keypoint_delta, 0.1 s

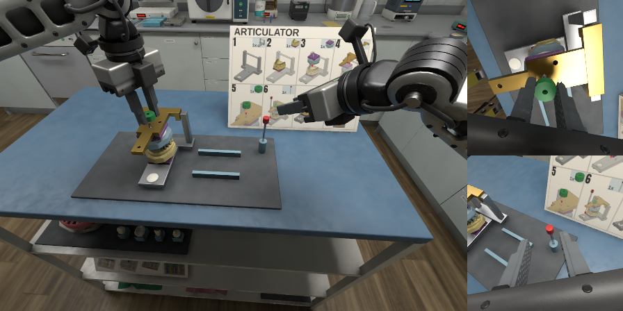R 118 219 363, -47 58 66, 81 -2 59, 38. L -187 249 374, 0 100 0, 50 0 86, 25. Base. Camera 416, 0 71 71, 100 0 0

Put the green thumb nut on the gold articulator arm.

R472514523520514507527515496 L498502501486500478511499521 B500500500
